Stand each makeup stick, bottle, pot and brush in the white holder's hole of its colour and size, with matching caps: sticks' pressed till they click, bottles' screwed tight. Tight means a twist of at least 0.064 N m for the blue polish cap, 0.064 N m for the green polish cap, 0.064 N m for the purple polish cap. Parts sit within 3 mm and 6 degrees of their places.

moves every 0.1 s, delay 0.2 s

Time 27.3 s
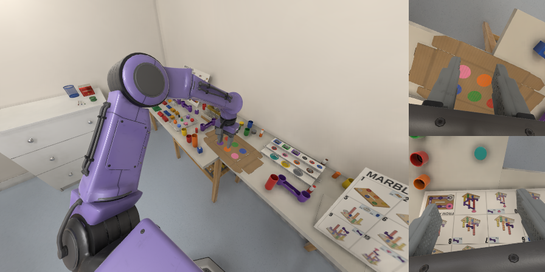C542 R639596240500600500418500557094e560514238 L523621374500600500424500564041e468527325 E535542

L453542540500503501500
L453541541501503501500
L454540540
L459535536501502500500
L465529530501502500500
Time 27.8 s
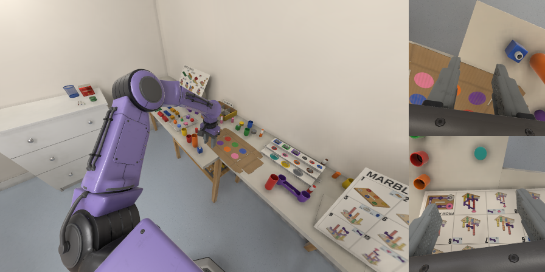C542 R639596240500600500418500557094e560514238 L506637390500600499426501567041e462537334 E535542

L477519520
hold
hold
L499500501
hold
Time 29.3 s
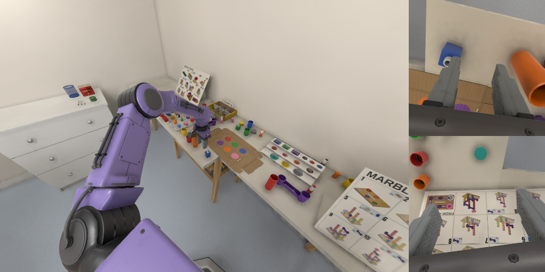C542 R639596240500600500418500557094e560514238 L498647397500600500438500579041e458546340 E535542

L508500494
hold
hold
hold
L504505497
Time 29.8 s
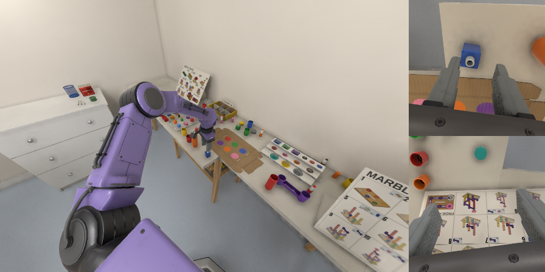C542 R639596240500600500418500557094e560514238 L503647394500600500452500588041e459545339 E535542

L508511495
L508521495
L506530497
L503532498
L501528499
L500518500
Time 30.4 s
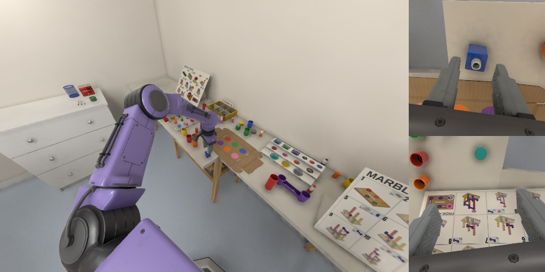C542 R639596240500600500418500557094e560514238 L506653392500600500452500588041e463549341 E535542

hold
L500504500
hold
hold
hold
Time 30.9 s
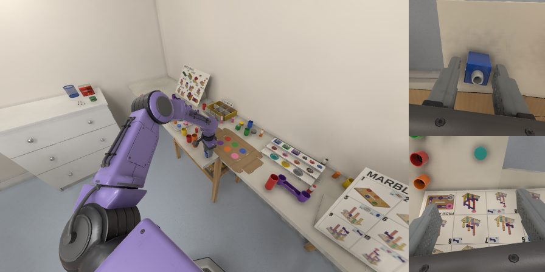C542 R639596240500600500418500557094e560514238 L506659392500600500452500588041e464552342 E535542

L500500500500500500460
hold
hold
hold
L499497499
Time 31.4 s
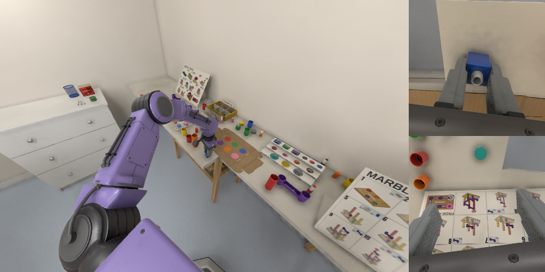C542 R639596240500600500418500557094e560514238 L506659392500600500452500588027e464552342 E535542

L498483499500498500500
L494467499500497500500
L484451498499495500500
L472442496499493500500e466463485
L457443495499492500500
L446449493500491500500
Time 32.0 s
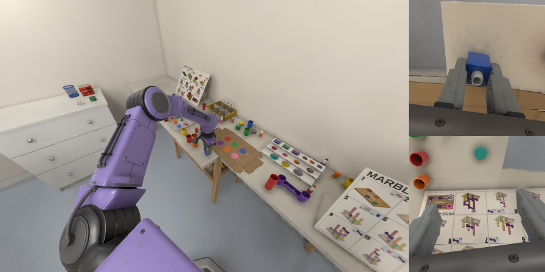C542 R639596240500600500418500557094e560513238 L503650392500600500449500586027e459544339 E535542

L436459492500491500500
L432468491499491500500
L436477491499492500500
L445485492499494501500
L462492495499496501500
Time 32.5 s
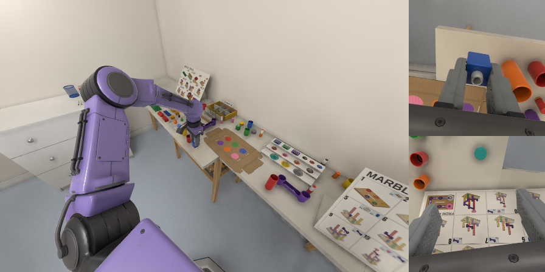C542 R639596240500600500418500557094e560514238 L485634390501600501441500581027e444534332 E535542

L478496497
hold
hold
hold
hold
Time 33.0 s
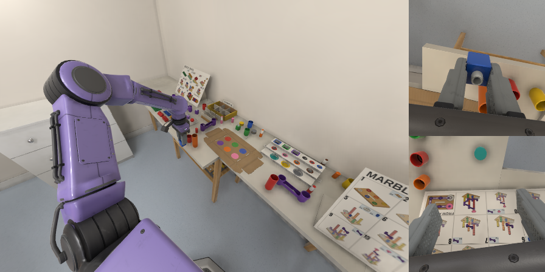C542 R639596240500600500418500557094e560514238 L471630388500600500436501577027e434531327 E535542

hold
hold
R491494512500497500460
R481489524500494500460e481497495
R469483539500490500460e472494490
R461481549500488500479e471491481
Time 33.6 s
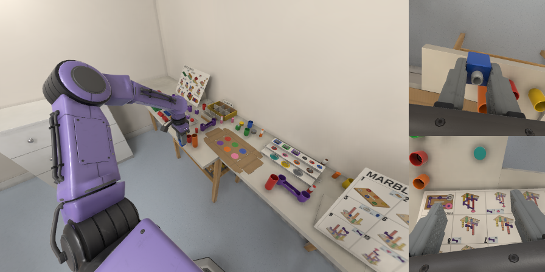C542 R637595242500600500417500555053e557513238 L470630388500600499436500577027e434531327 E535542

R456480555500486500500e473490476
R462483549501488501500e479493481
R474489533
R487494517501496501500
R495498506
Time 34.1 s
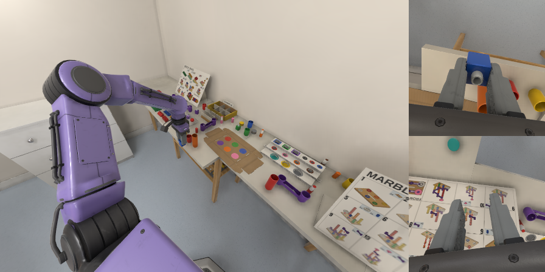C542 R624588260500600500409501542032e548511232 L471630388500600499436501577027e434531327 E535542

hold
hold
hold
B505500504
B515500511
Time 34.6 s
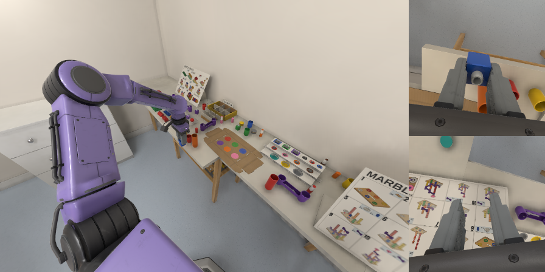C542 R622588262500600500409500541032e547510231 L471630388500600499436501577027e434531327 E535542

B526500520
L502502503 B537501528
R502502505 L501503503 B546501535
B555502541
L499501501 B561503545
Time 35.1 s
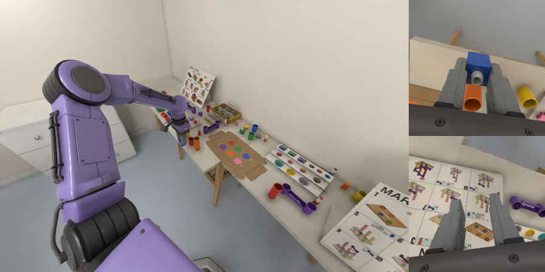C542 R622588262500600500409500541032e548510232 L471630388500600500436500577027e434531327 E535542

L499500500500499500500 B567503550
B570503551
R500500502 B572503552
B572504554
B571504552
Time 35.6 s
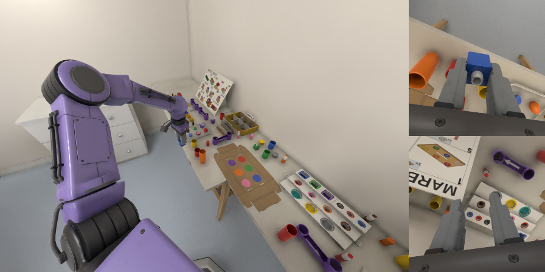C542 R622588262500600500409500541032e547510231 L470630388500600500436500577027e433531327 E535542

B567503549
B561503543
B554502540
R499499497 B546502534
B536501526
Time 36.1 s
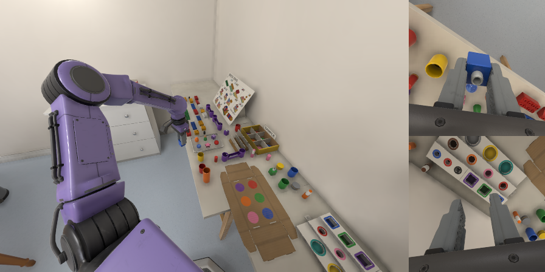C542 R622588262500600500409500541032e546510227 L470630387500600499436501576027e433531325 E535542

L500499499 B526501519
R499499496 B515501510
B505501501
L500498498 B500501490
B499501479
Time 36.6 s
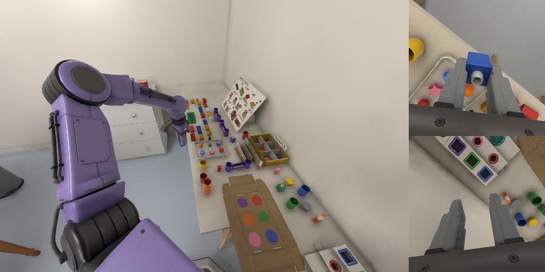C542 R622588262500600500409500541032e547510230 L470630388500600499436501576027e433531326 E535542

L501498499500501500500 B500501466
R502501500 L503500501 B500501454
B500501443
B500501434
L501499499 B500501427
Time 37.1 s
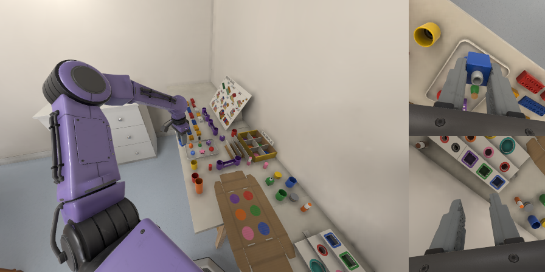C542 R623588261500600500409500541032e548510231 L471630388500600499436501577027e434531326 E535542

L501499499 B500501421
R500500499 B500501418
B500501417
B500501418
B501501421
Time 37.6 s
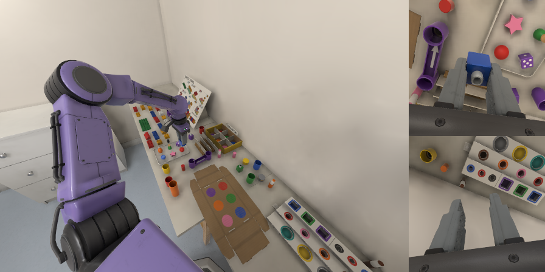C542 R623588261500600500409500541032e547510232 L471630388500600499436501577027e431531325 E535542

L500499499 B501501425
B501501432
B500501440
B501501451
R499499500 L498499500 B501501462
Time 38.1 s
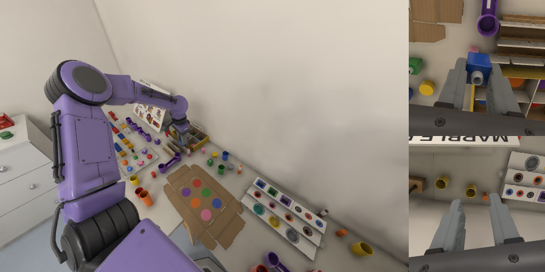C542 R623588261500600500409500541032e547510231 L471630388500600499436501577027e434531327 E535542

L498500500 B501501475
L498500500 B500501487
R499500502 L497500500
hold
hold
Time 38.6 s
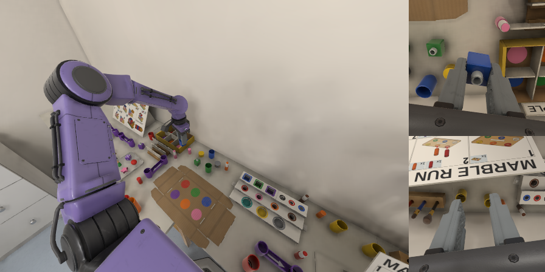C542 R622588261500600500409499541032e547510231 L471630388500600499436501577027e434531327 E535542

hold
hold
hold
hold
L514501493500499500500 B500500500
L529503486501498500500
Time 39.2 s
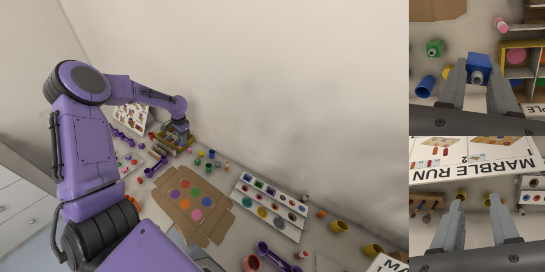C542 R622588262500600500409500541032e548510231 L471630388500600499436501577027e434531327 E535542

L547505478501496501500
L558506473501496500500
L565508470500495500500
L567509468499495499500e544495500
L568509468499495499500e546498500
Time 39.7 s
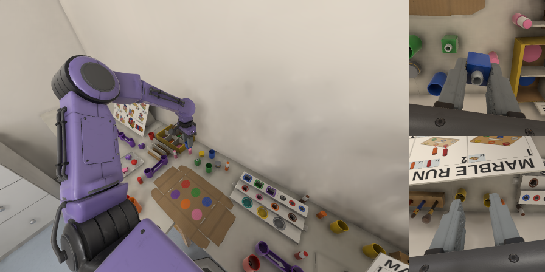C542 R622588262500600500409500541032e548510231 L484631382499600500434499575027e445528327 E535542

L568510467499495499500e547500498
L569510467500495500500e549501497
L569510467500494500500
L569510467500494500500
L568511467500494499500
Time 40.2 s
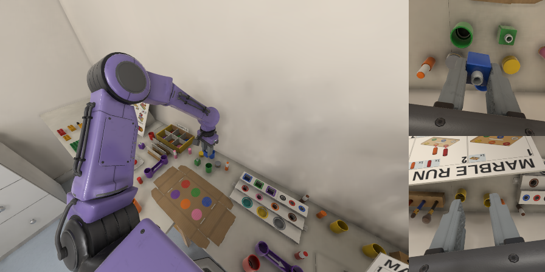C542 R623588262500600500409500541032e548510231 L507635371500600500429500571027e460527326 E535542

L568512467500495499500
L568512468500495499500
L568513468500495499500
L566515469500495499500
L558517472500495499500
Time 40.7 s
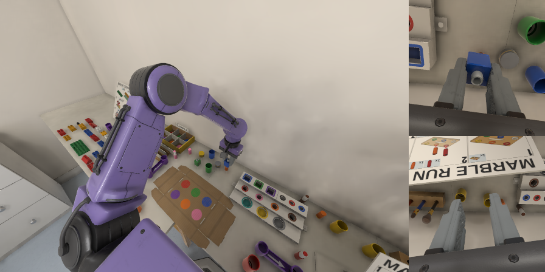C542 R622588262500600500409500541032e548510231 L532639359499600500424499565027e479530323 E535542

L547517478500496499500
L530513486
L516507493
hold
hold
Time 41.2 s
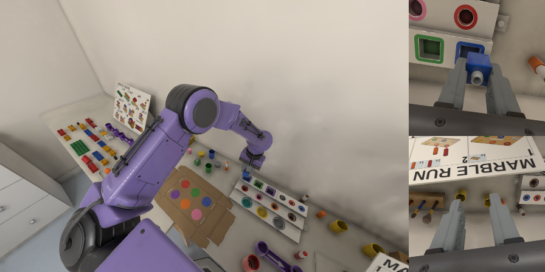C542 R622588262500600500409500541032e547510231 L553645349499600500420500560027e495538319 E535542

hold
hold
L500502500
L500505499
L500509499
L500512499
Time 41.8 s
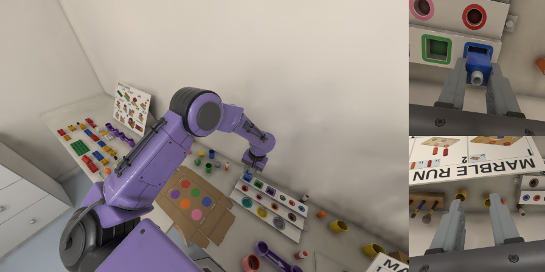C542 R622588262500600500409500541032e548510231 L555646349500600500420500560027e496539318 E535542

L500514500
L500515500
L500515500
L500514500
hold
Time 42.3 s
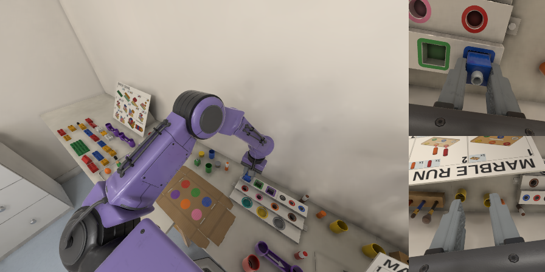C542 R622588262500600500409500541032e548510231 L555651348500600500420500560027e498542319 E535542

hold
hold
hold
L499501500500500500513
hold
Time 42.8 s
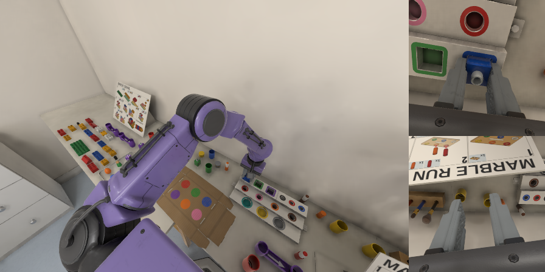C542 R622588262500600500409500541032e548510231 L555654349500600500420500560027e499543319 E535542

hold
L500500500
L500493500
L500482500e493491500
L495475503
L484475507
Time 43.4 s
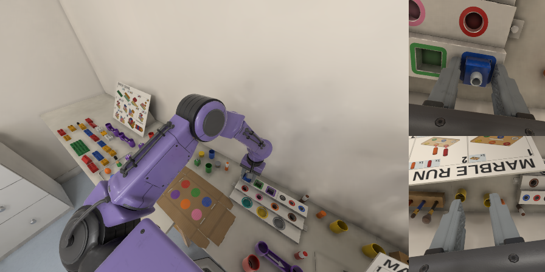C542 R622588262500600500409500541032e548510231 L555654348500600500420500560040e499543319 E535542

L469480514500501500500
L453487521
L441493526
L434497529500501500500
L431500530500502500500
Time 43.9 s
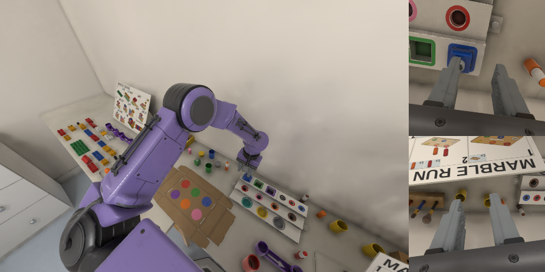C542 R622588262500600500409500541032e548510231 L548646352500600500421500561040e491537321 E535542

L430501530
L430502530e453494516
L430503530500502501500e453497515
L430504530
L430505530
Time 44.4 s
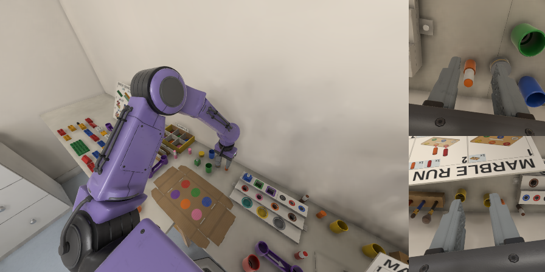C542 R622588262500600500409500541032e548510231 L520645364501600500422500562040e471531327 E535542

L435505528500501501500
L443505524
L458504518
L474502511
hold
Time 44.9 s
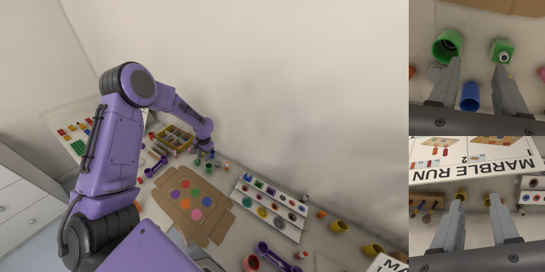C542 R623588262500600500409500541032e548510231 L497647374500600500423500563040e458532331 E535542

hold
hold
hold
hold
L500515501500501500500
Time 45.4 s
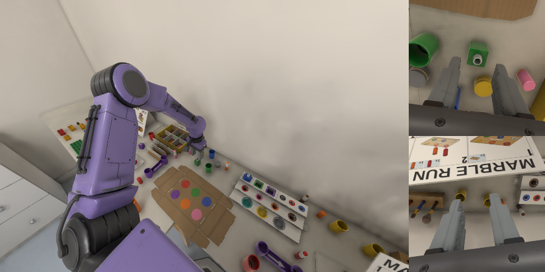C542 R622588262500600500409500541032e548510231 L491647377500600500423500564040e454532331 E535542

L500529501
L500537501
L500536500500501500500
L500524500
L500514499
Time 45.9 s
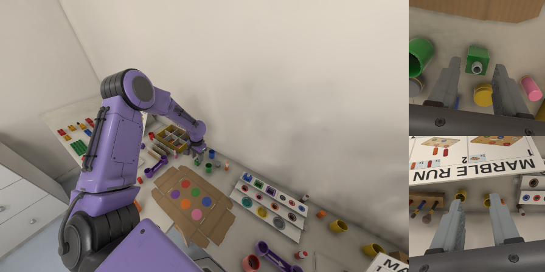C542 R622588262500600500409500541032e548510231 L491655377500600500423500564040e456536334 E535542

hold
hold
L500500500
hold
L500500500500500500460
hold
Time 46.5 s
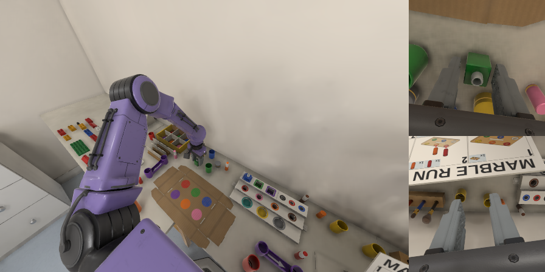C542 R622588262500600500409500541032e548510231 L491660377500600500424500565040e458539336 E535542

hold
hold
L500497500
L501484500
L503468499e488483489
L510451495500499499500e488474482
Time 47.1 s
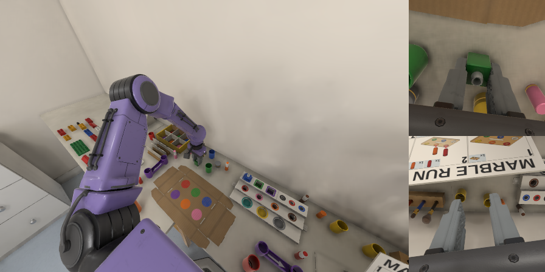C542 R622588262500600500409500541032e548510231 L491659377500600500424500565027e458539336 E535542

L518442490e491469477
L531441484e502469474
L542446479499499500500e512473475
L552457474e522479477
L558467471499499501500e529485480
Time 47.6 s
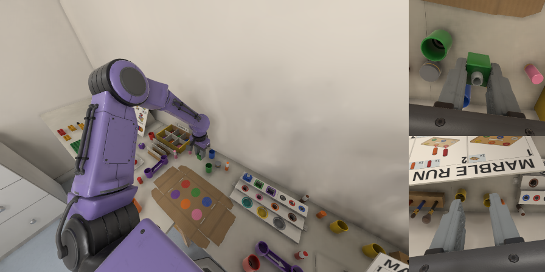C542 R623588262500600500409500541032e548510231 L498639374501600500423500564027e456528328 E535542

L562478468e535491483
L565486467500499500500e539495486
L567494466
L567499466500499499500
L567505466500498499500
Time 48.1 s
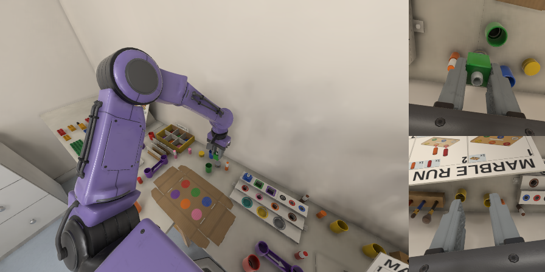C542 R622587262500600500409500541032e548510231 L519630364500600500422500563027e466524322 E535542

L567510466
L567515466
L566519466500499499500
L565523467
L561528469500499499500
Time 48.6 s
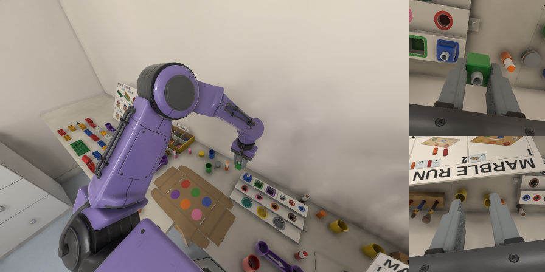C542 R622588262500600500409500541032e548510231 L544633351500600500421500562027e484527317 E535542

L551531474500499499500
L539531480
L524523488
hold
hold
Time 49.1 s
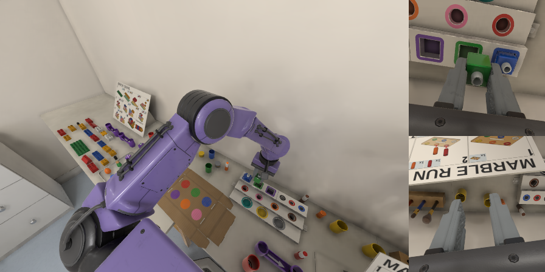C542 R622588262500600500409500541032e547510231 L564644340500600500420500561027e500539313 E535542

L501502500
hold
hold
L500506500
L500512500
